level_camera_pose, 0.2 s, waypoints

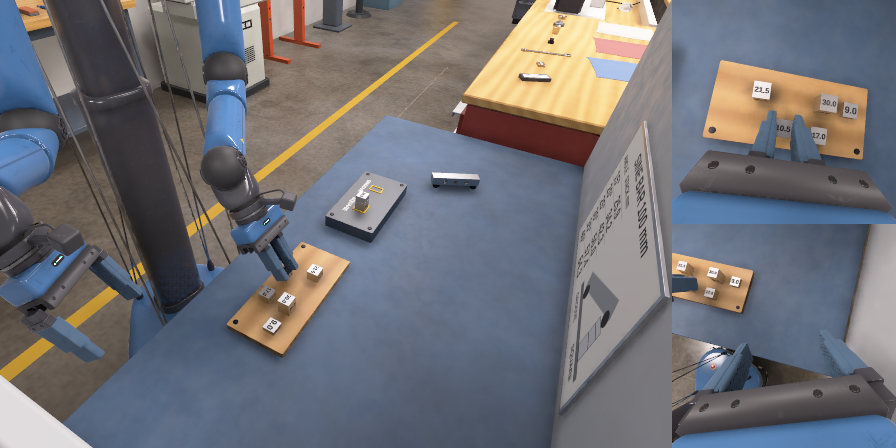R -288 464 328, 50 86 -9, -8 -5 -100, 94. L -75 570 526, 46 85 -25, -48 0 -88, 23. Base. Camera 614, 3 65 76, 100 -4 0
R428616332550586491492495400094 L481642382546585475452500412023 B500500500

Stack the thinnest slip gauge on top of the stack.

L486626388546585475453500412000
